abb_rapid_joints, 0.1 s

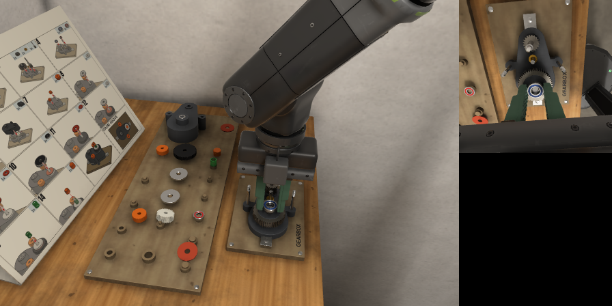R joints -16 35 106 0 39 58, 457 46 53, 0 0 -100, -67 -75 0, 22. Torso joints 495. Camera 128 360 498, 65 -45 -61, -56 -83 2
MoveAbsJ [-15.9,34.6,106.1,0.0,39.0,57.6], vmax, fine, tool0;
g_MoveTo 22.3;
Set_torso [494.8];

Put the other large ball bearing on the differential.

MoveAbsJ [-16.0,35.2,106.3,0.1,38.2,57.6], vmax, fine, tool0;
g_MoveTo 13.9;
